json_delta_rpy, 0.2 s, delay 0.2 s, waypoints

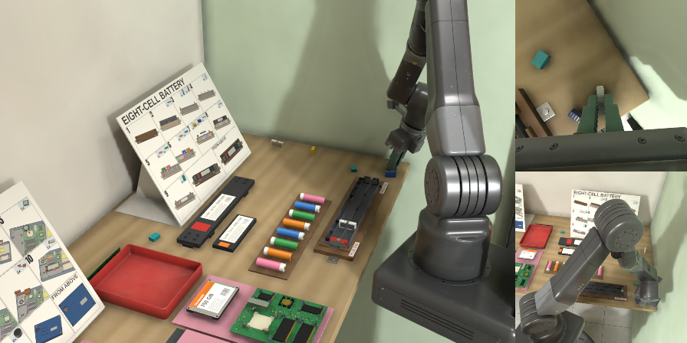R 382 -366 26, 34 -7 -94, -20 -98 0, 9. Base. Camera -291 1043 842, 56 -67 -49, -77 -64 -1

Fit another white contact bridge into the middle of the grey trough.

{"arm": {"position": {"x": -2.9, "y": 17.4, "z": 36.5}, "rotation": {"roll": 0.3, "pitch": 0.2, "yaw": 0.0}, "grip": 0.00}}
